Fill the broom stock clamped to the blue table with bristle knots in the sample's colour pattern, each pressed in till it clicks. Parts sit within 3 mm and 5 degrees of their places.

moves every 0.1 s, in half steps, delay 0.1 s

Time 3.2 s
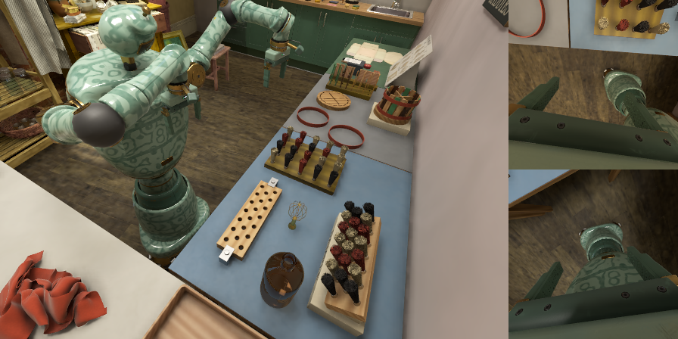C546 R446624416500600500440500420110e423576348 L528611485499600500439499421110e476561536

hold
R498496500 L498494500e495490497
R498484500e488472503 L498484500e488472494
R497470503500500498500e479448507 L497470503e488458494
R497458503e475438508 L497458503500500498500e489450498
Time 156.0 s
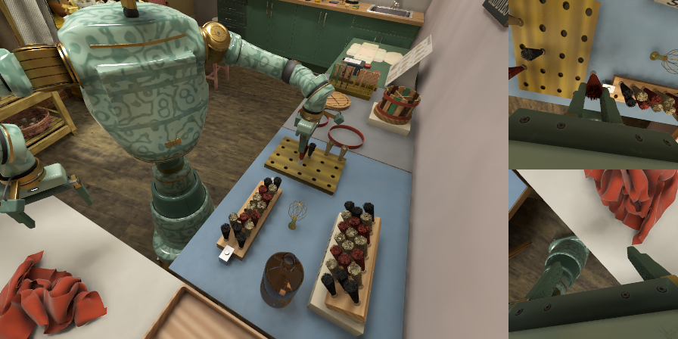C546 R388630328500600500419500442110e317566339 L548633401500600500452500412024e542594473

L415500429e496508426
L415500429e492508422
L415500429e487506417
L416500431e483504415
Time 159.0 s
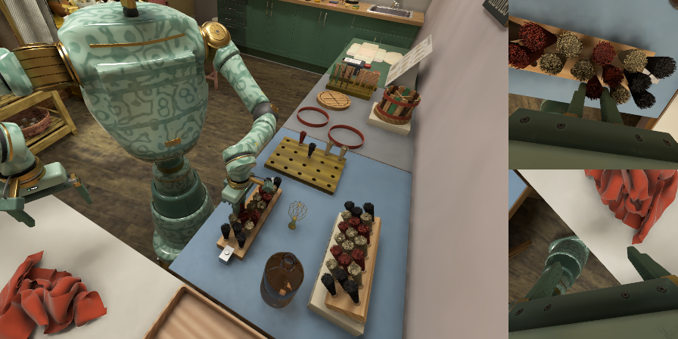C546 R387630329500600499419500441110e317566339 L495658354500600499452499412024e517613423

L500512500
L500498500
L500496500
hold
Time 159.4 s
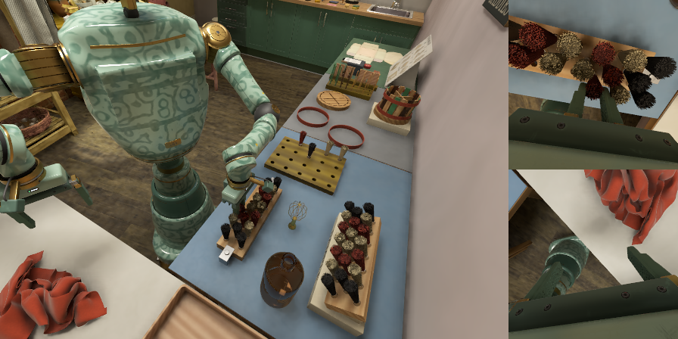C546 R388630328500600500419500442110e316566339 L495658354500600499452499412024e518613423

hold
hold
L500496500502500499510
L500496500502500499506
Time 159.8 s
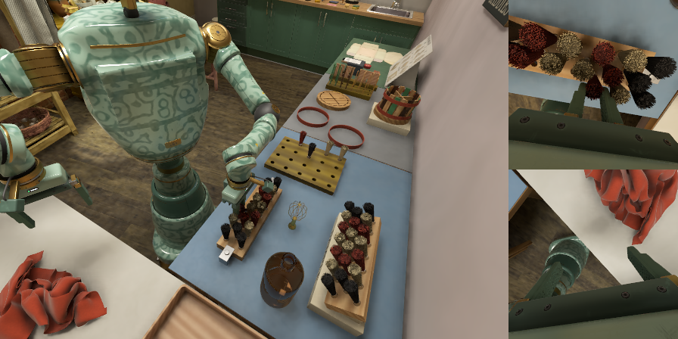C546 R388630328500600500419500442110e316566339 L495658354500600499452499412024e518613423

hold
hold
L501494502
L507468508
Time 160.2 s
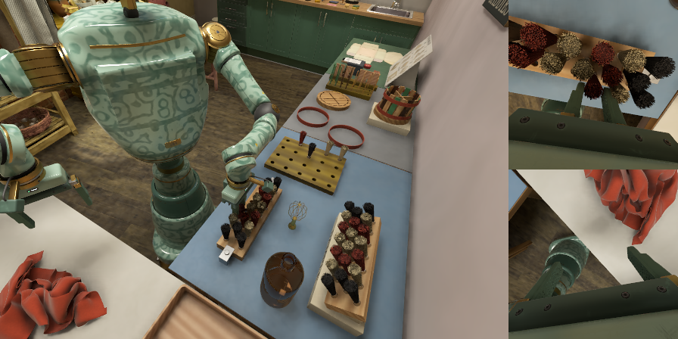C546 R388630328500600500419500442110e316566339 L495657354500600500452500412030e518612422

L517446518500500500512e528474509
L543452542e542480536
L566476566
L579494577501500502500
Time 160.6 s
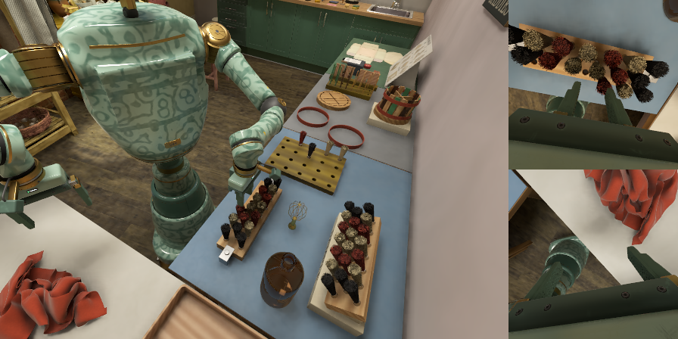C546 R388630328500600500419500441110e316566339 L502648359501600499452500412042e523608426

L579502577
L579502577e536502586
L577502578e529502585
L579504577e524496585
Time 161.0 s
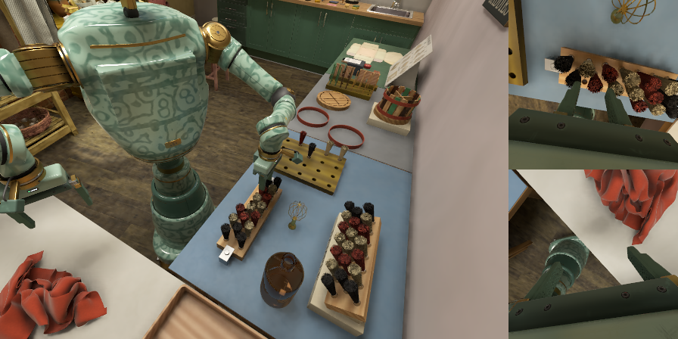C546 R388630328500600500419500442110e316566339 L519649376500600499452499412042e533607444

L578504575e520492583
L580504574e516490579
L580502574e512486576
L579502577e508482574
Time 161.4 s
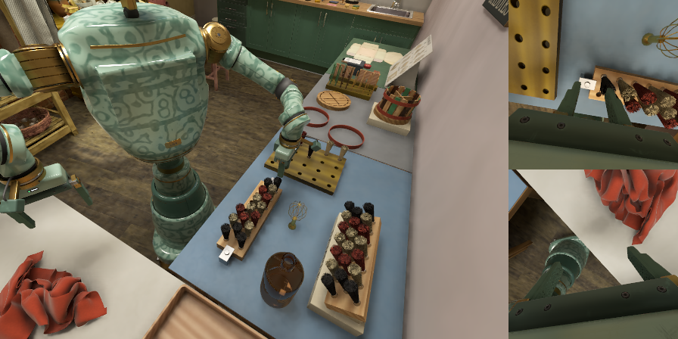C546 R388630328500600500419500442110e316566339 L536650392500600500452499412042e538606462

L579502577e504482571
L578502575e501480566
L580502574e500478560
L580502574e499476554
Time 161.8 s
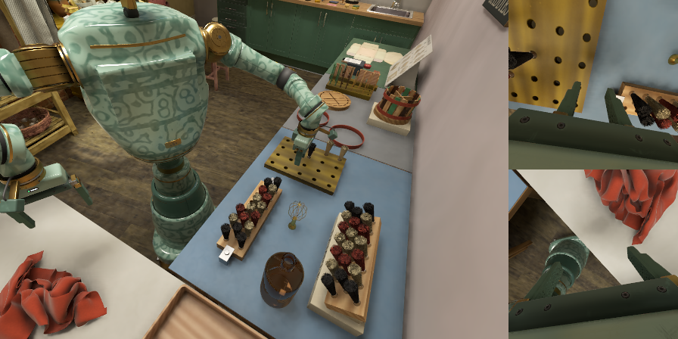C546 R388630328500600500419500442110e316566339 L553650408500600500452499412042e539602477

L580502574e498478548
L580502574
L580502574
L579502572
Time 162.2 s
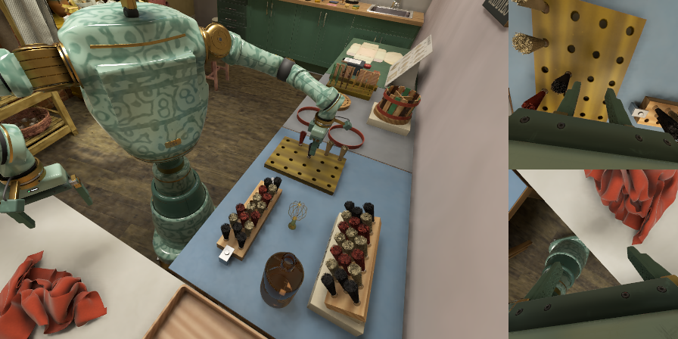C546 R388630328500600500419500442110e316566339 L571651424499600500452499412042e538597488

L576502571
L570502566
L560500555
L543500542
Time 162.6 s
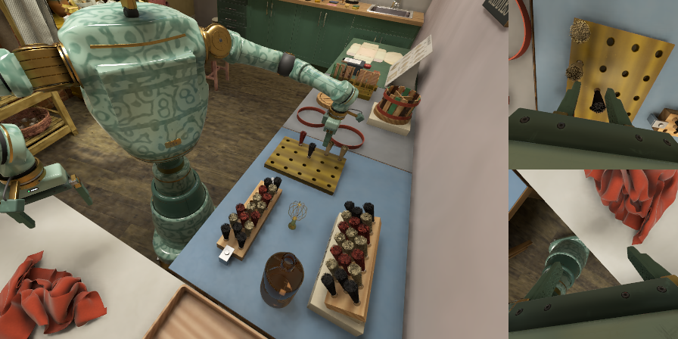C546 R388630328500600500419500442110e316566339 L586652439499600500452499412042e538594492

L529500527
L514500513
hold
hold
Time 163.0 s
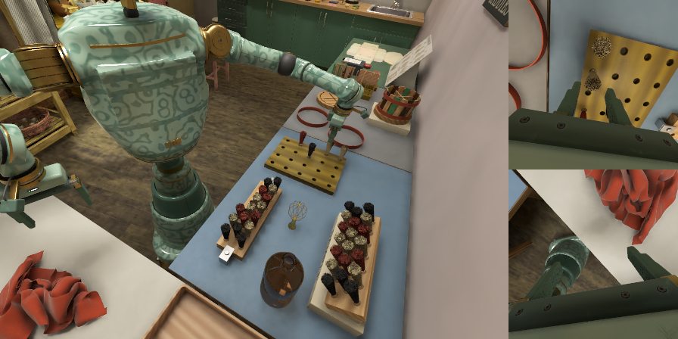C546 R388630328500600500419500442110e316566339 L592652444499600500452500412042e538593492

L499518503
L498536504
L498540504
L498530501
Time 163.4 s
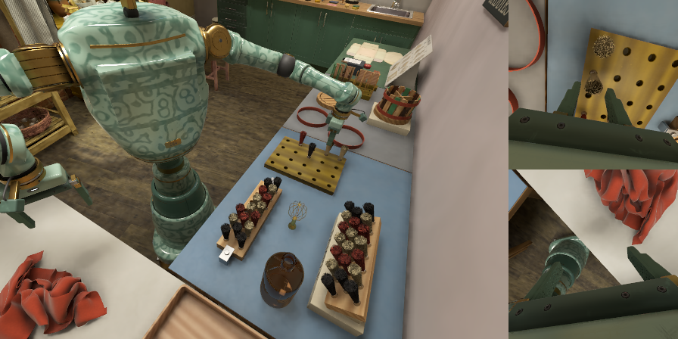C546 R388630328500600500419500441110e316566339 L591657444499600500452500412042e538595492

L500516500
hold
hold
L498498501499500498460
L498498501499500498460
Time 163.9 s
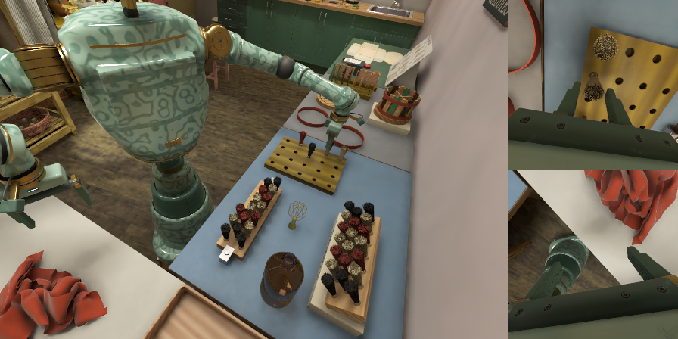C546 R388630328500600500419500442110e316566339 L591660444499600500452500412042e537597491

L500500500500500500460
hold
hold
hold
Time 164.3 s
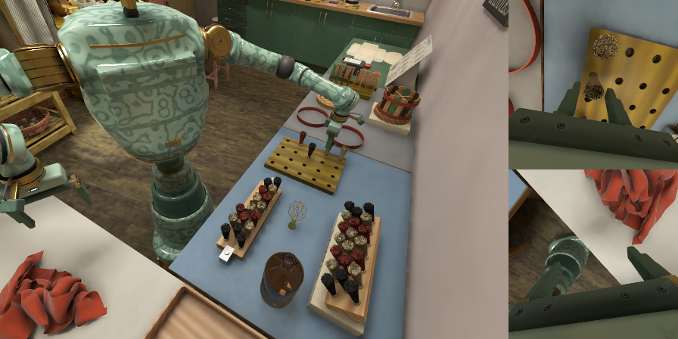C546 R388630328500600500419500442110e316566339 L591660444500600500452500412042e537597491

L498498501500500500470
hold
hold
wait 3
L500470500
